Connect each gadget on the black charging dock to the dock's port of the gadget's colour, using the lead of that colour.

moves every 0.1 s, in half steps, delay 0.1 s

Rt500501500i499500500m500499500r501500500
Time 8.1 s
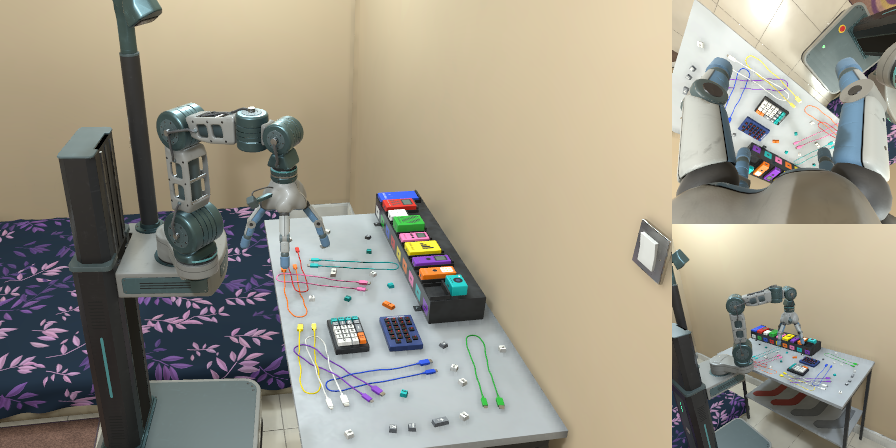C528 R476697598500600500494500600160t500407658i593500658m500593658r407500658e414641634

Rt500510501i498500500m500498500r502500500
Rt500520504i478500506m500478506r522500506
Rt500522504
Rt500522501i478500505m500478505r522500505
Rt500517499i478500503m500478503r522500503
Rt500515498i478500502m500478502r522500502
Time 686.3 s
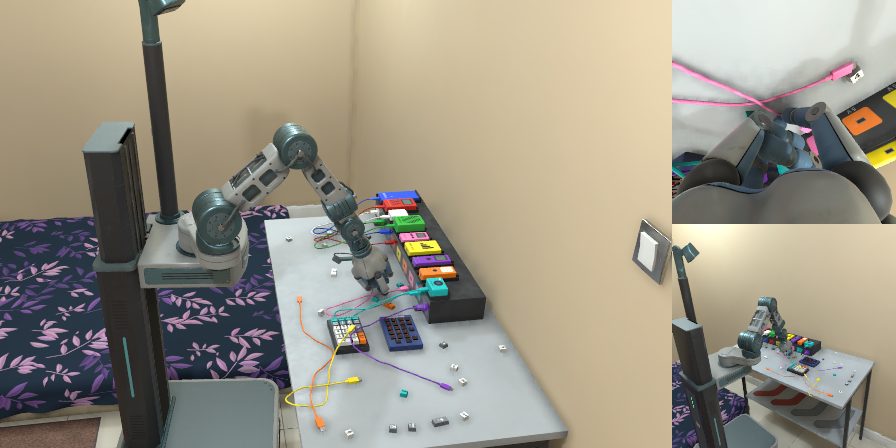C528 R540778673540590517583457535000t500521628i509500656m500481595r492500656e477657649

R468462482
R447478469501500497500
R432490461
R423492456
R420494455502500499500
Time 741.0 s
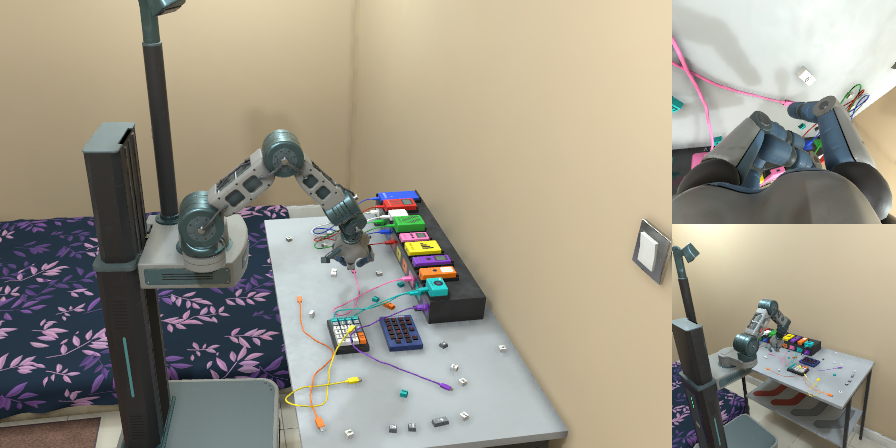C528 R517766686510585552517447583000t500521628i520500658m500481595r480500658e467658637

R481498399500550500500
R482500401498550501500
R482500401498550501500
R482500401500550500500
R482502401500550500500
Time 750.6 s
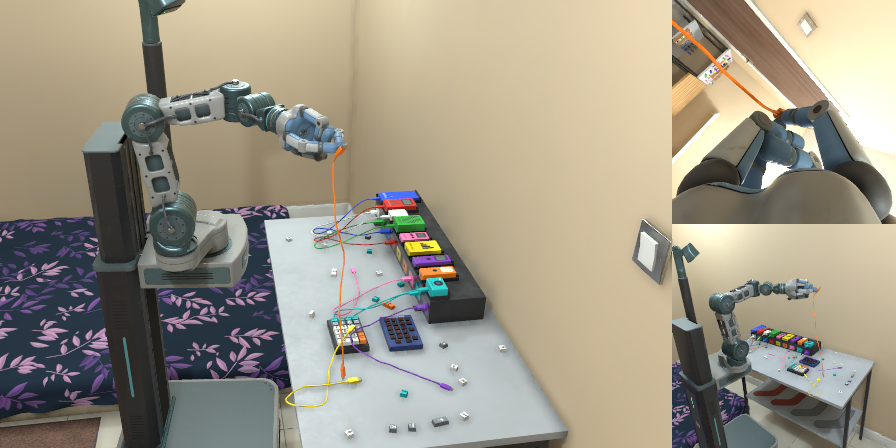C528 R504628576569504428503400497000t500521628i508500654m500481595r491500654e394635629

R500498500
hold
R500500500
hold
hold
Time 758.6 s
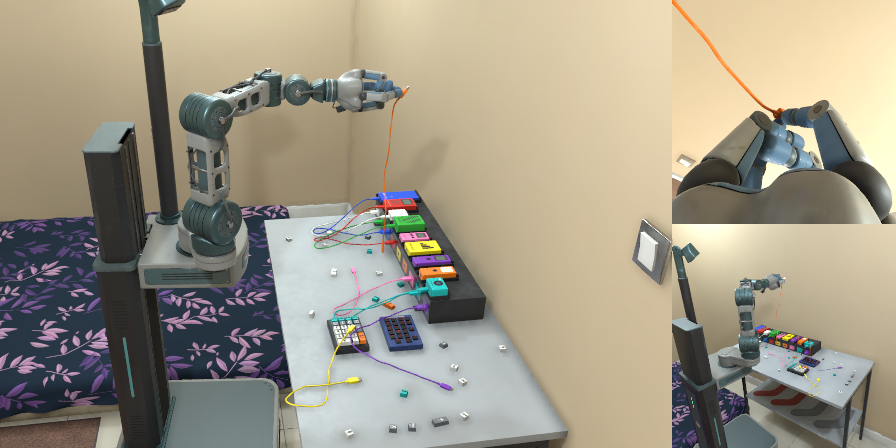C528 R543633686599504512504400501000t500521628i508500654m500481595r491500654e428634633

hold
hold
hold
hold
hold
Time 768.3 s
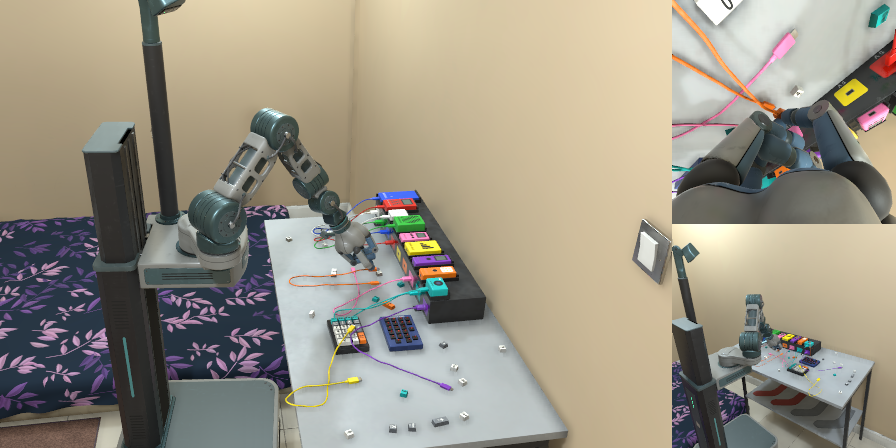C528 R532768690555583508582445513000t500521628i508500654m500481595r491500654e465653664

R503500488
R500500496
hold
hold
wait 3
R502494499500498500500
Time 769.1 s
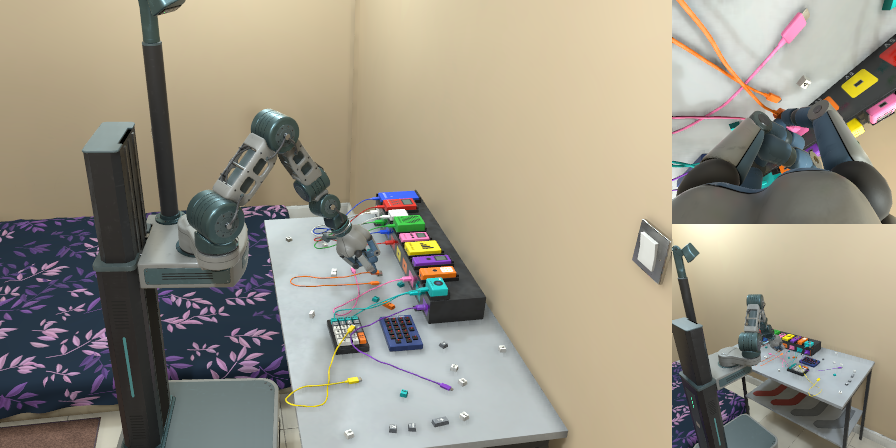C528 R533768687555583508582444512000t500521628i508500654m500481595r491500654e465653663

R503490497500496500500
R503500497
R501514497
R501522502
R500522500
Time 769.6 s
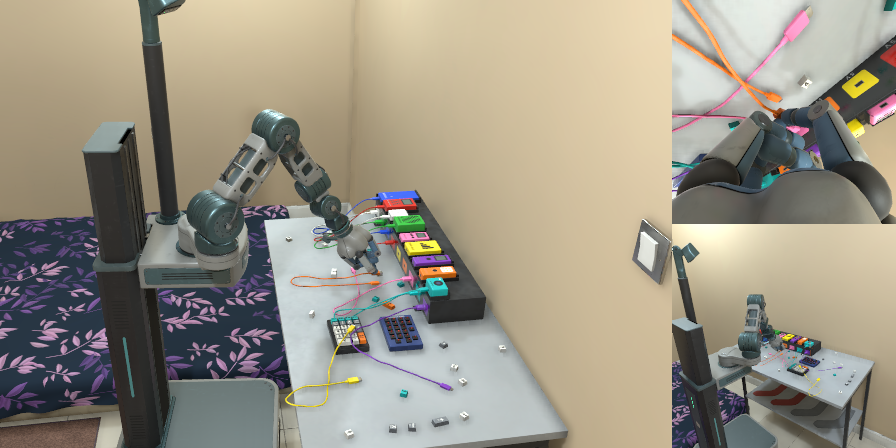C528 R534770687555583509582444514000t500521628i508500654m500481595r491500654e466654663

R500520500
R500520500
R500520500
R500518500
R500510500
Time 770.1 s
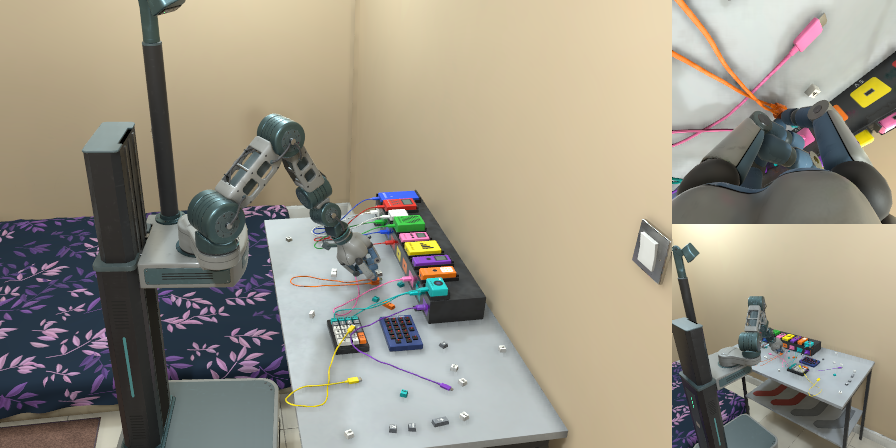C528 R534775687555583509582444514000t500521628i508500654m500481595r491500654e469657665

hold
R500500500
hold
Ri504500499r497500499
Ri508500500r492500500
Rr492500500
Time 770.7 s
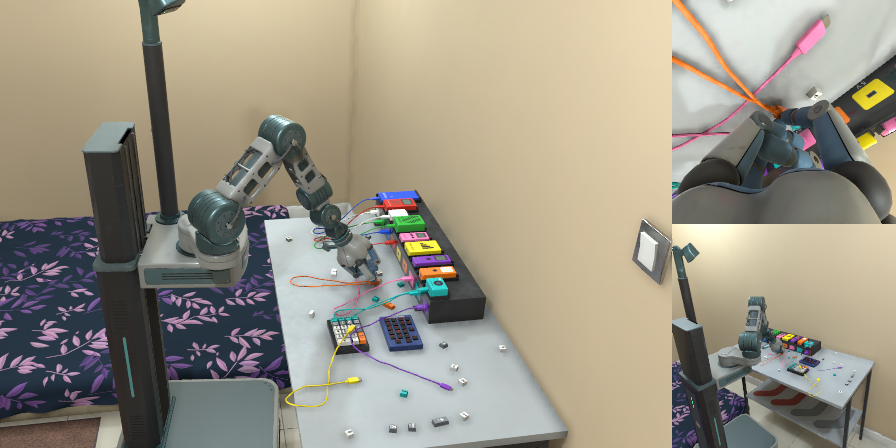C528 R534776687555583509582444514000t500521628i509500653m500481595r491500653e470658665

Ri510500501r490500501
Ri508500503r492500503
Ri505500504r495500504
Ri502500503r498500503
Rr501500502
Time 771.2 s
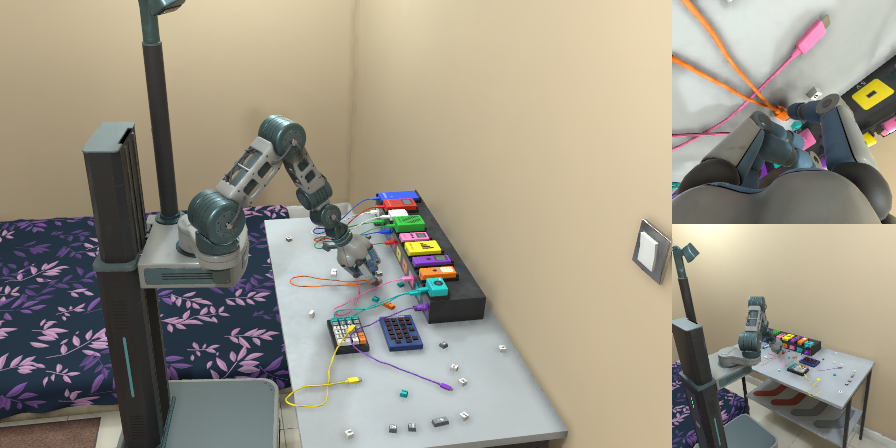C528 R534776687555583509582444514000t500521628i521500657m500481595r479500657e470658665

hold
hold
R496504502501508502500
R493508503500516504500
R491508504500518504500
R491508504500516504500
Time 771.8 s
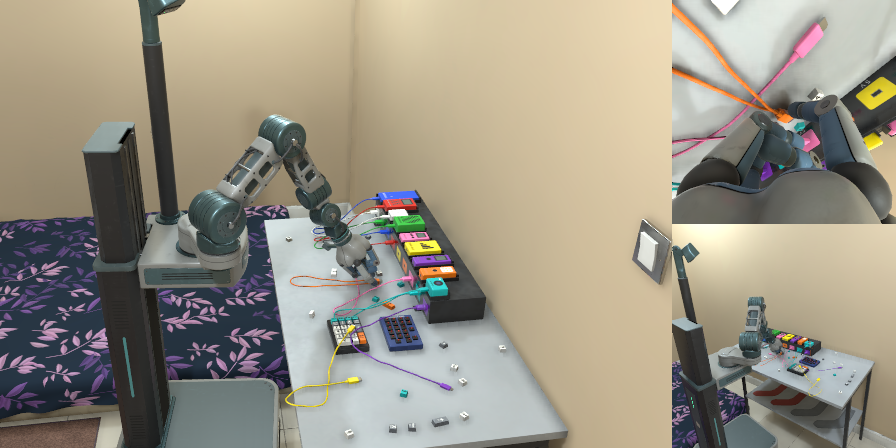C528 R533777688554584505584446507000t500521628i521500657m500481595r480500657e469658668

R494504501499510503500
hold
R500500500
hold
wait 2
Ri492500500r508500500
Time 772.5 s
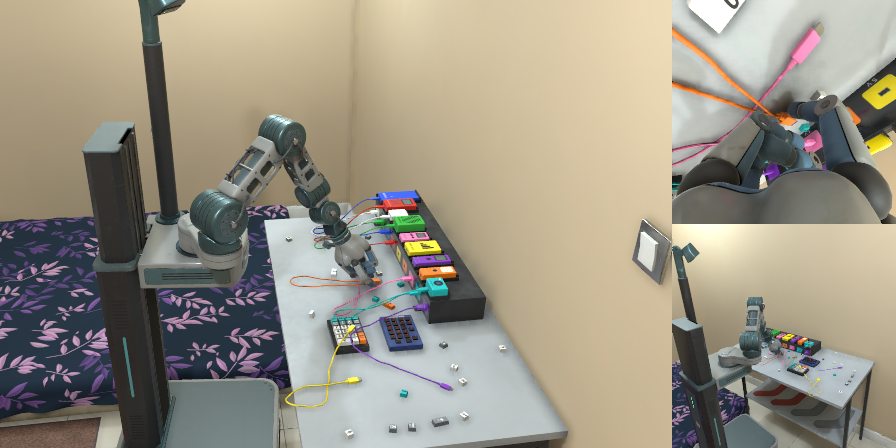C528 R532778688553585502585447503000t500521628i521500657m500481595r480500657e469659669

hold
Ri492500500r508500500
Ri491500500r509500500
hold
Ri491500499r509500499
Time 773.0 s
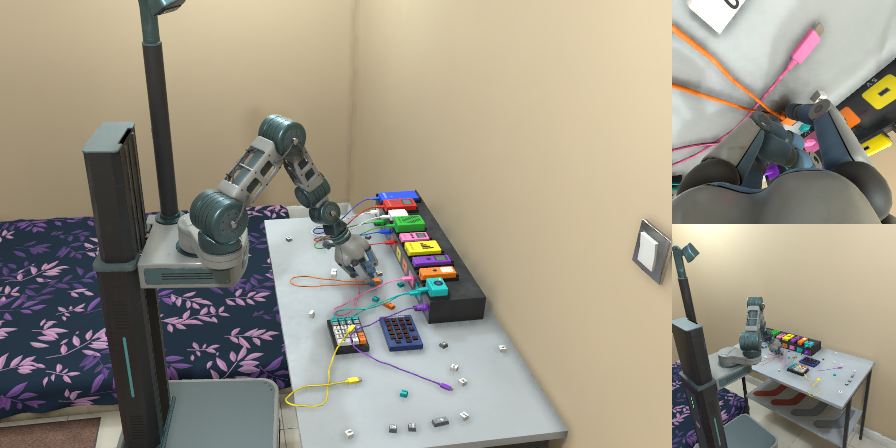C528 R532777688553585502585447503000t500521628i516500660m500481595r485500660e469659669

Ri489500498r513500496
Ri486500495r518500491
Ri482500491
hold
hold
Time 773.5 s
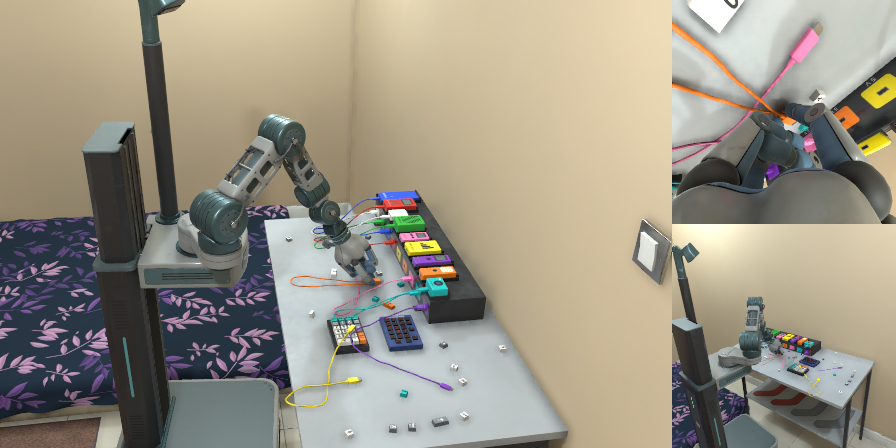C528 R532777688553585502584447503000t500521628i515500661m500481595r486500661e469659669

R500498500
R500492500
R500488500
R500486500
hold
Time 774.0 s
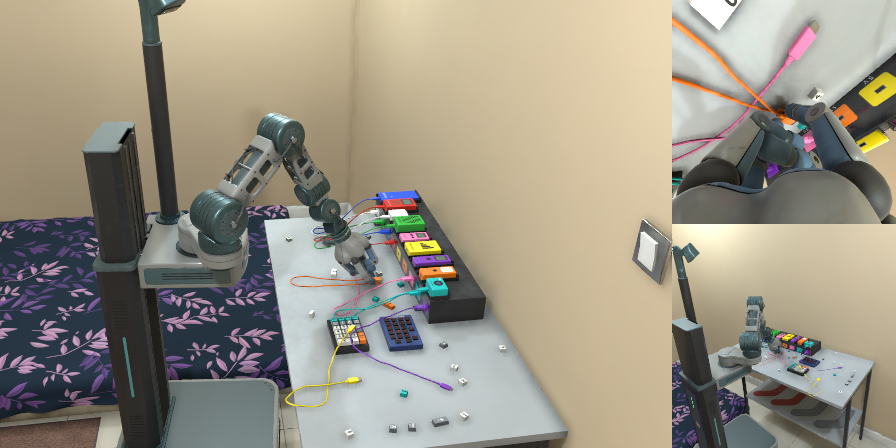C528 R532775688553585502585447503000t500521628i515500661m500481595r485500661e468657668

hold
R500500500
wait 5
R503484507500496500500
R509470516498492501500
R518472531498484501500
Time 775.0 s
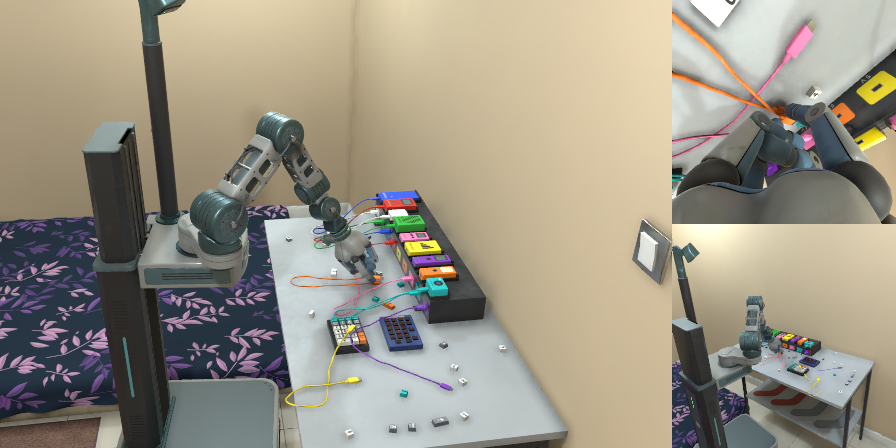C528 R532773689553585503585447505000t500521628i515500661m500481595r485500661e467655667

R526484543498478501500
R530492541498478501500e513508501
R528498533497482499500
R524502520
R522506510500496500500
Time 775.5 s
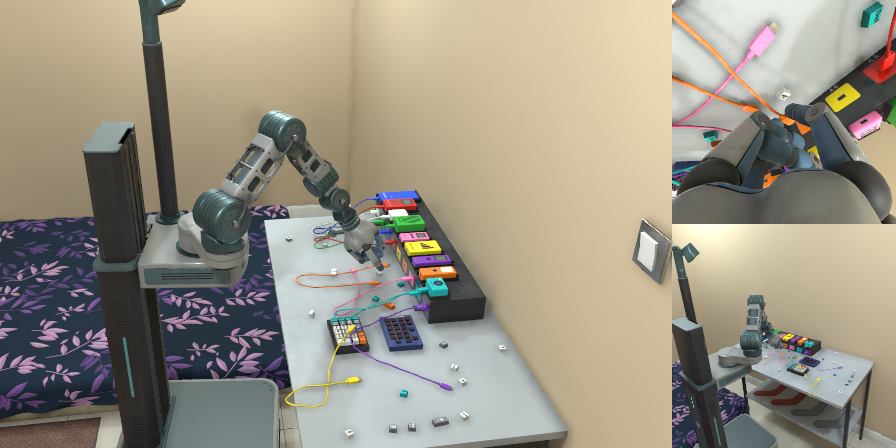C528 R539770698552585510583447520000t500521628i515500661m500481595r485500661e471656668

R513504505
R504502500502500499500
R500500500
hold
hold
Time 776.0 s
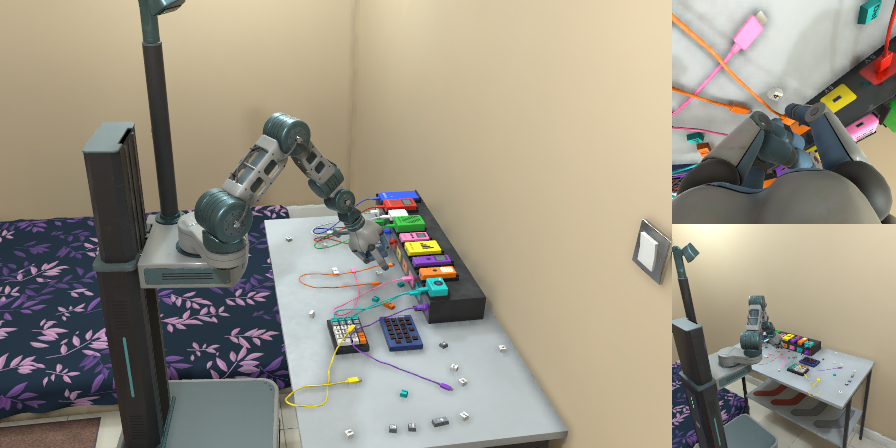C528 R541770699552585511582447520000t500521628i515500661m500481595r485500661e472657668

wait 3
R509502500
R519504503
R524506505
R524506505
R521504504502502499500
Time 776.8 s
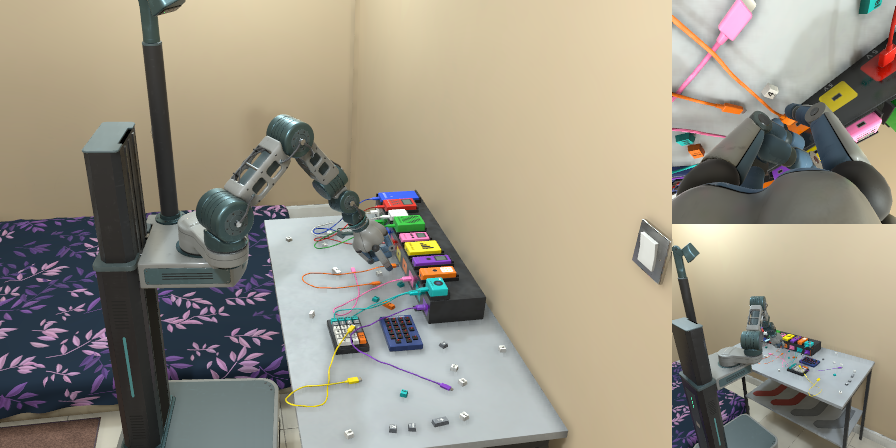C528 R546772700552585511582447520000t500521628i515500661m500481595r485500661e475659669

R519502503
R514500502
R510500502
R510500502
R510500502
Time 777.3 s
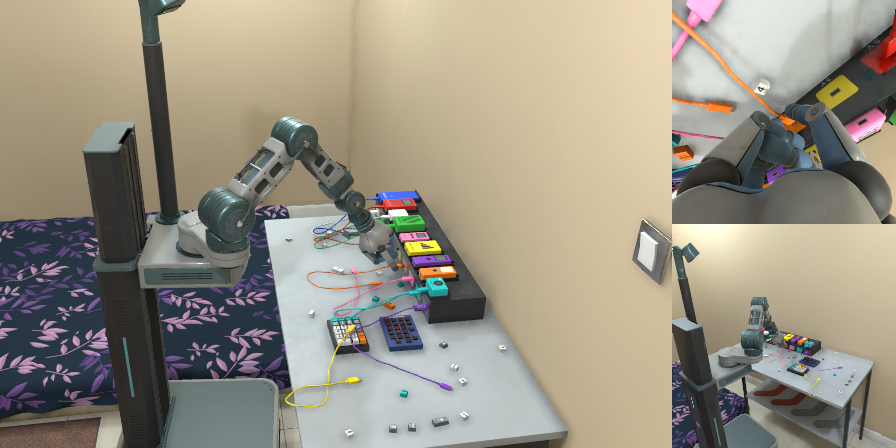C528 R549772700552585511583447519000t500521628i515500661m500481595r486500661e478660669

hold
hold
hold
R502504499501500493500
R502506499503500488500
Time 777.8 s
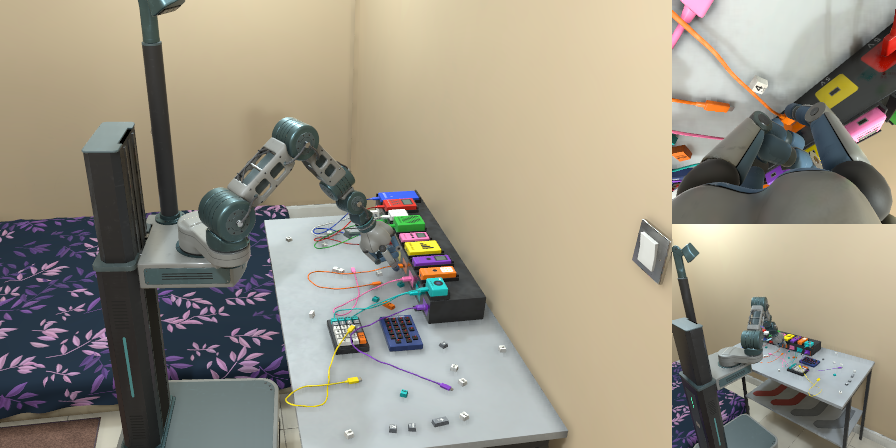C528 R550772700553584511582446519000t500521628i515500661m500481595r486500661e478661670

R502504499502500490500
R503498501499500498500
R507494501497500512500
R509490500495500524500
R509492500497500519500
